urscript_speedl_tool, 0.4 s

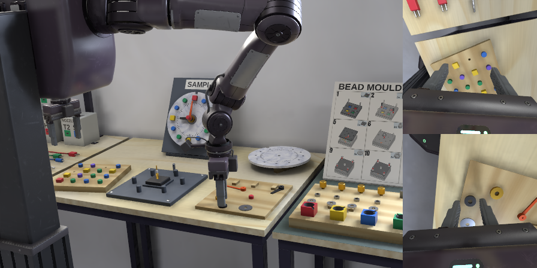R 17 535 1261, 0 100 0, 14 0 99, 36. L -472 440 1614, 0 100 0, 68 0 73, 80. Base. Camera 571, -2 27 96, 100 7 0

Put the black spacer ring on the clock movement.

speedl(in_tool([0.001, 0.001, 0.024, 0.00, 0.00, 0.00]), a=5) # right
rq_move(171) # right
speedl(in_tool([0.000, 0.000, 0.000, 0.00, 0.00, 0.00]), a=5) # left
rq_move(70) # left
set_base([0.000, 0.000, 0.000])
